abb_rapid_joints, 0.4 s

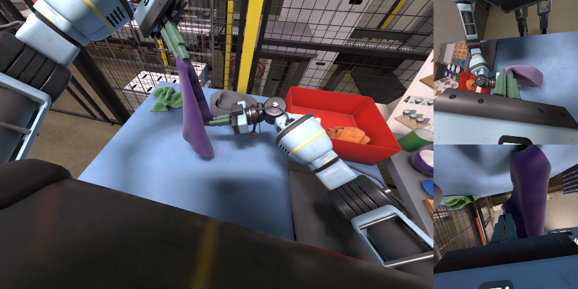R joints 82 8 -56 68 -69 60 -69, 540 122 121, -17 94 -30, -98 -18 0, 3. L joints 118 35 -63 70 133 -112 -134, 503 181 352, -46 -57 -68, -1 77 -63, 3. Torso joints 406. Base. Head 14 54. Camera 184 18 501, 56 14 -81, 25 -97 0
T_ROB_R: MoveAbsJ [81.6,8.5,-56.1,68.0,-68.7,60.1,-69.1], vmax, fine, tool0;
T_ROB_R: g_MoveTo 3.2;
T_ROB_L: MoveAbsJ [118.4,35.4,-62.8,69.9,132.6,-112.4,-134.1], vmax, fine, tool0;
T_ROB_L: g_MoveTo 2.9;
Set_torso [405.6];
Set_base [0.0,0.0,0.0];
Set_head [14.4,54.5];

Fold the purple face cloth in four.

T_ROB_R: g_MoveTo 0.0;
T_ROB_L: MoveAbsJ [118.5,35.3,-62.8,69.8,132.6,-112.5,-134.1], vmax, fine, tool0;
T_ROB_L: g_MoveTo 1.8;
Set_base [0.0,0.1,0.0];
